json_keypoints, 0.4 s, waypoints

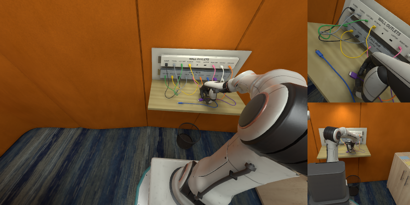R 551 -163 885, 2 5 -100, 97 25 3, 3, tips 25 49 154, 26 85 156, 9 62 106, -14 57 93, -30 55 85. Base. Camera 20 161 1418, 67 4 -74, 7 -100 0
{"arm": {"points": [549.0, -168.3, 1004.8, 540.3, -165.6, 884.6, 562.3, -159.9, 885.3], "thumb": [24.5, 49.0, 154.3], "index": [25.6, 84.6, 156.4], "middle": [8.7, 61.5, 105.7], "ring": [-13.9, 56.9, 93.5], "little": [-30.3, 55.3, 84.8]}, "base": [0.0, 0.0, 0.000]}

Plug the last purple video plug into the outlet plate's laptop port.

{"arm": {"points": [552.1, -168.9, 994.8, 543.1, -166.5, 874.6, 565.0, -160.4, 875.3], "thumb": [24.6, 49.0, 154.3], "index": [25.5, 84.7, 156.5], "middle": [8.6, 61.6, 105.8], "little": [-30.3, 55.9, 84.6]}, "base": [0.1, 0.0, 0.000]}
